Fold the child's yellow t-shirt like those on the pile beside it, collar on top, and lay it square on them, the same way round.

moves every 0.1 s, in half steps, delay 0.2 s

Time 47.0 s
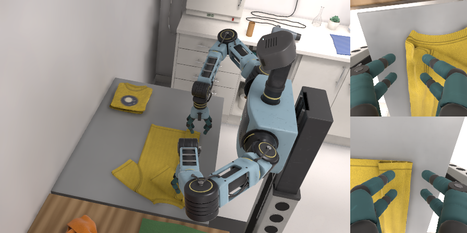C540 R552775556509600498599491493041t519471631i519529631m481529631r481471631e579696622 L535775468509600498404509527041t518529631i519471631m481471631r481529631e535697397

R457476507498460506500t500501500i500498500m500498500 L447474520502540505500
R450478508498458506500i500499500m500499500 L439476526502542505500t500499500
R444482511498458506500i500499500m500499500r500501500 L433478530502542505500i500501500m500501500
R440482511500458506500 L426480530502542505500t500496499i500507499m500506499r500494499
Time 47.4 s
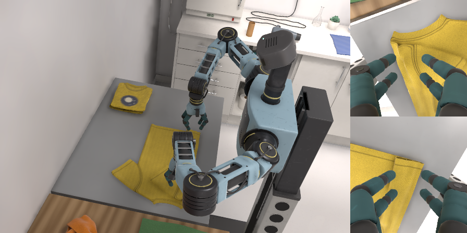C540 R545771557507600499599493514039t519472631i519528631m481528631r481472631e578694621 L528770471506600498412507547040t518528631i519472631m481472631r481528631e534694399

R438484510500458506500i500499500m500499500 L422480530504542506500t500499500i500501500m500501500r500500501
R438486510500458506500t500501500r500501500 L421484532504542506500t500496499i500506499m500505499r500495499
R438490510500458506500i500499500m500499500 L421486534504542506500t500500501i500500499m500501500r500499500
R440492511500458506500t500504499i500494499m500493499r500506499 L423490533504542506500i500499500m500499500r500501500
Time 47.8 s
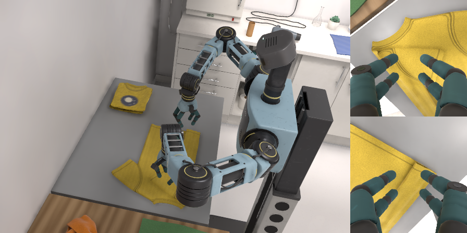C540 R535768559504600500592497538038t519472631i519527631m481527631r481473631e575692620 L515767476504600498426504567034t518526631i519475631m481475631r481526631e530692404

R440494511500460506500t500501500i500499500m500499500r500501500e480494486 L424492531504540506500r500501501e478496541
R442498512500460506500e480492486 L426498531502540505500
R443500510500462504500 L424500531502538507500
R440504511502462505500r500499500 L421504532500538506500m500500501
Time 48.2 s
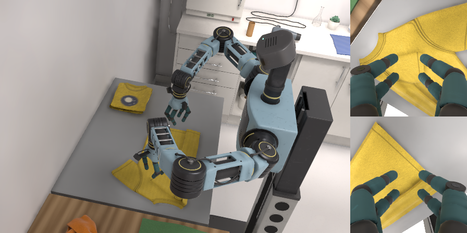C540 R524767561501600500581499559033t519475631i519524631m481524631r481476631e572692618 L502766482501600500444501583035t518526631i519475631m481475631r481526631e526692411

R436506510502462505500t500501500 L419508533500538506500t500499500
R434510511502462507500 L416514534500538506500
R434512511502462507500i500498500m500498500r500501500 L414516533501538509500i500500501m500501500r500499500
R437516512502462507500i500499500m500499500 L417518532501538509500
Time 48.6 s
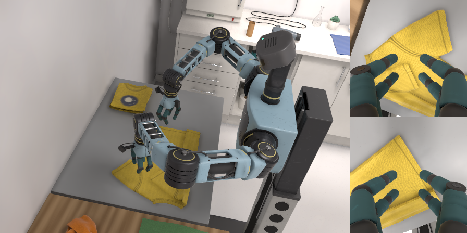C540 R514768563499600501566500575035t519474631i519525631m481525631r481474631e567691615 L488766487499600499464500593035t518525632i519475631m481474631r481526631e522692419

R441518509502462505500 L421522532501538509500i500501500
R447520510502464505500 L426524530499536508500
R452520507504462506500i500499500m500499500 L434526526499536508500t500499500m500501500
R459522506503462508500t500501500i500499500m500499500r500501500 L445526522500538506500
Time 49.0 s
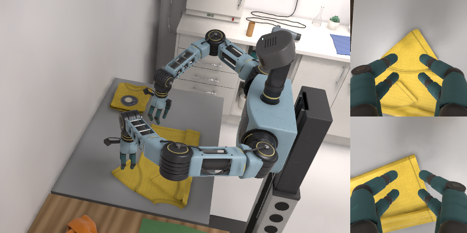C540 R503771565496600501548501588033t519475631i519524631m481524631r481475631e563693611 L474770493496600500485499599034t518525632i519475631m481475631r481525631e518696429

R468522505502464507500i500499500m500499500 L457526518502536507500
R477524504502470505500i500501500m500501500 L470528510500530506500
R486526503501478503500i500501500m500501500 L483530506500524506500
R493528502501484503500 L490530503500516504500
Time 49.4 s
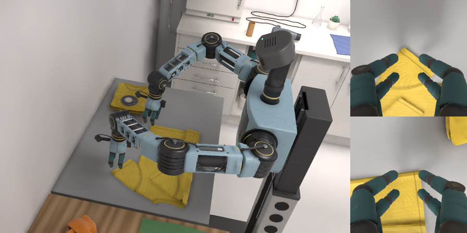C540 R496774566493600501528501596032t519476631i519523631m481524631r481476631e559696609 L465774497493600501506499600032t518524631i519476631m481476631r481525631e517701438

R496530500501490503500 L494530500501510503500
R498526499501492503500 L498526499499506502500
R501520498 L500520500499506502500
R503512499500496500500 L502512501
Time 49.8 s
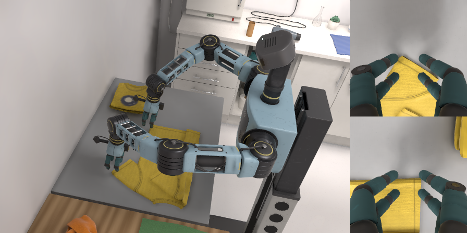C540 R494779566492600502519500598032t519476631i519524631m481524631r481476631e558698608 L463779497492600502516500599032t518524631i519476631m481476631r481525631e517704440

L503506499500502500500
hold
hold
hold
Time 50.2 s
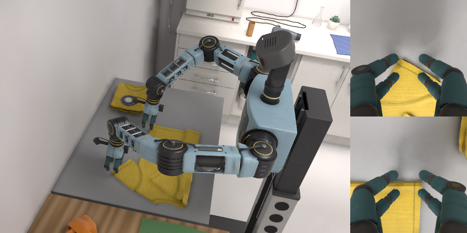C540 R494782566492600501517500599032t519476631i519524631m481524631r481476631e557699607 L462781497491600501518500598032t518524631i519476631m481476631r481525631e517705441

R501502498 L501502498
R501510498 L501508496
R501516498 L501514496
R499518497 L502518494
R500518496 L500518494
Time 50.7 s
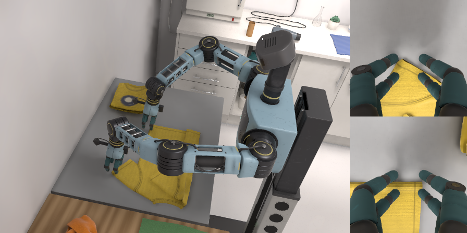C540 R494783566492600501517500599032t519476631i519524631m481524631r481476631e557700607 L462782497492600501518500598032t518524631i519476631m481476631r481525631e517706442

R500518496 L500518494
R501516496 L501516496
R501512498 L503512497
L503508499
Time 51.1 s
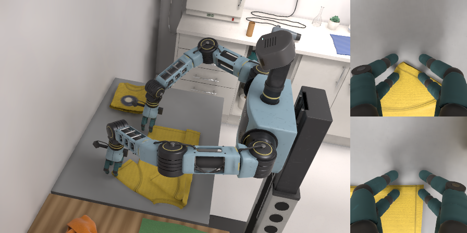C540 R494786566492600501517500599032t519476631i519524631m481524631r481476631e556701606 L462786496492600501518500598032t518524631i519476631m481476631r481525631e517707442

R501506498499502502500m500499500
hold
L501504498
R502504501500500500500
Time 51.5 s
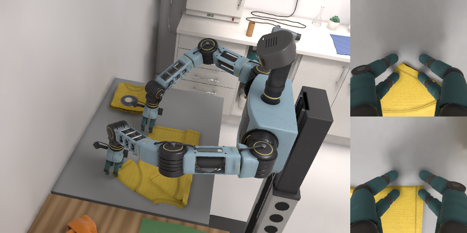C540 R494786566491600502518500598032t519476631i519524631m481525631r481476631e556702606 L462786496492600502518500598032t518524631i519476631m481476631r481524631e517708442

Rm500499501r500499501
R501504498t500502500i500496499m500497500r500503500 Lt500497499i500503499m500504499r500496499
R501504496t500508498i500487496m500489497r500512497 Lt500493498i500509498m500510498r500491498
R500504494t500502500i500497500m500497500r500503500 Lt500496499i500504499m500505499r500495499
Rt500510497i500486496m500485496r500515495 Lt500489497i500516495m500516495r500484495
R500500494t500501501i500501502m500499502r500500501 Lt500500501i500500501m500501501r500500501
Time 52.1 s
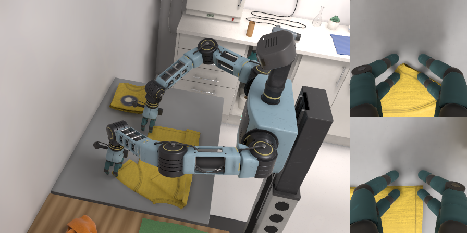C540 R494786566492600502518500598027t519478631i519521630m481522630r481478631e556702606 L462786496492600502518500598027t518521631i519478630m481478631r481522630e517708442

Rt500506499i500491498m500491498r500509498 L501500496t500493498i500512497m500512496r500489497
R500500494t500500502i500503503m500502503r500497503 Lt500501502i500497503m500496503r500503503
R502500494t500505499i500492498m500493498r500507498 L501500498t500496499i500506499m500506499r500496500
R500500494t500501501i500502502m500501502r500499502 Lt500500502i500497503m500496503r500503503
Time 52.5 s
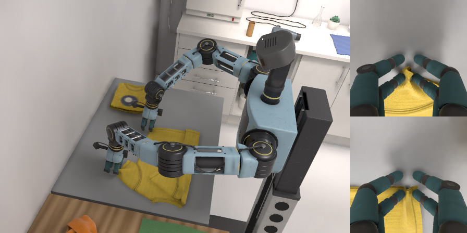C540 R493786565492600502518500598014t519484630i519514630m481514629r481486629e555702605 L462787496492600501518500598014t518516630i519486629m481487629r481513628e517708442

R500502494t500505498i500491497m500492498r500508498 Lt500495498i500508497m500508497r500494498
R500502494t500501501i500501502m500500502r500500502 L503502499t500499501i500499502m500499502r500501502
R500502494t500505498i500491497m500492497r500508497 Lt500494498i500509497m500509497r500492498
R500502494t500501502i500501502m500500502r500500502 Lt500499501i500499502m500499502r500501502
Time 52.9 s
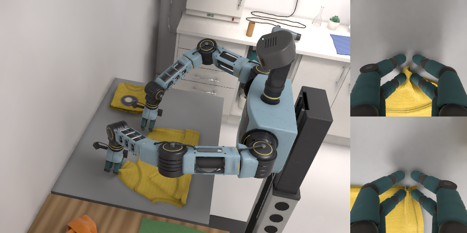C540 R493786564492600502518500598008t519487630i519511630m481512630r481488630e555702605 L462787496492600501518500598008t518513630i519488630m481489630r481511629e517708442

R500502494t500505498i500492497m500492497r500509497 Lt500495498i500508497m500508497r500493498
R501502492t500511495i500483491m500481491r500519490 Lt500489495i500517491m500519490r500482491
Rt500503501i500498502m500498501r500503501 Lt500498502i500501502m500502502r500499502
R500502494t500501502m500503501r500497501 Li500499503m500497502r500504502
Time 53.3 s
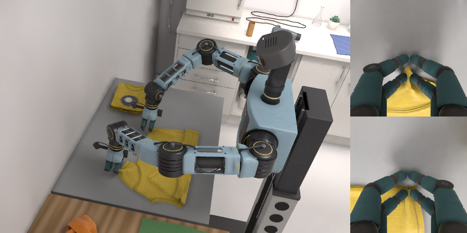C540 R493786563492600502518500598000t519491630i519507630m481510630r481491630e555702604 L462787496492600501518500598000t518509630i519493629m481492630r481509629e517708442

Ri500500502 Li500500502m500497501
Rt500505500i500496500 Lt500495500i500504501
Rt500506500i500494500 Lt500494499i500505500
R503504499m500502501 L501504498t500493499i500506499
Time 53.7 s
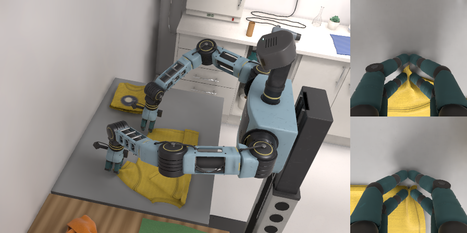C540 R493786562492600502518500598000t519492631i519506631m481511630r481491630e554702604 L462786496492600501518500598000t518508632i519493631m481491631r481509630e517708442

Rt500505498i500494498m500499500r500502500 Lt500491496i500513494m500510496r500492497
Rt500517491i500476486m500481491r500520491 Lt500480488i500530480m500527485r500475486
Rt500527482i500462470m500466478r500534477 Lt500471479i500542464m500539471r500462472
Rt500532476i500456459m500460469r500539467 Lt500470477i500544460m500540467r500461468
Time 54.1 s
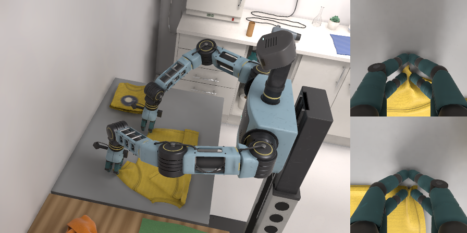C540 R493786562492600502518500598000t519494633i519506633m481511630r481491630e554702604 L462786496492600501518500598000t518505632i519493633m481491630r481509630e517708442

hold
Rt500530478
Lr500461469
Lt501472479
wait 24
R503500499501500503500 L503498499
R503496499500500504500 L505492498501500503500
R504492500502500507500 L510482497
R507486498501500509500 L516474498500498504500
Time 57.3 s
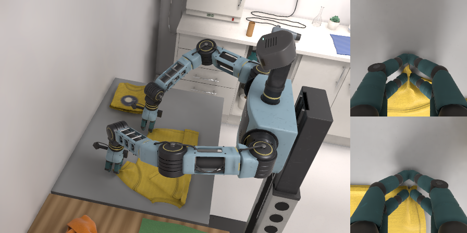C540 R493786562491600502518500598000t519496631i519505632m481509630r481493630e554702604 L462787496492600501518500598000t519503630i519494632m481493630r481508629e517708442

R510482497503500510500 L520466497
R511480498502500511500 L524460494500500504500
R511480498502500511500 L526458493502500505500
R511480498502500511500 L528458494
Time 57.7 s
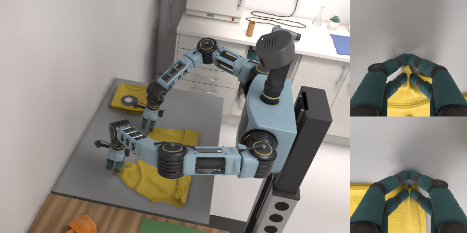C540 R493785562487599502518500598000t519496631i519505632m481509630r481493630e556701606 L464783496490599502517500599000t519503630i519494632m481493630r481508629e517706439

R514480497502500511500 L532458495501500503500
R514482497502500511500 L534456494500500504500
R517482496502500511500 L537454493500500504500
R519482496502500511500 L540454492502500505500
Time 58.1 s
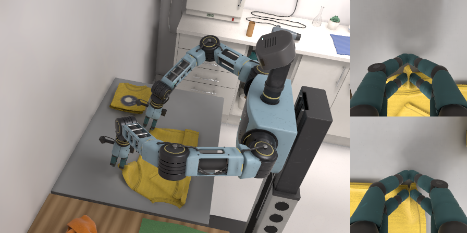C540 R495782562480598504518500598000t519496631i519505632m481509630r481493630e558699608 L468776495487599503517500599000t519503630i519494632m481493630r481508629e517701433

R521482495502500511500 L541456492500500504500
R520486497502500511500 L544458491500500504500
R520488497502500511500 L544460491500500504500
R520488497502500511500 L546464492500500504500
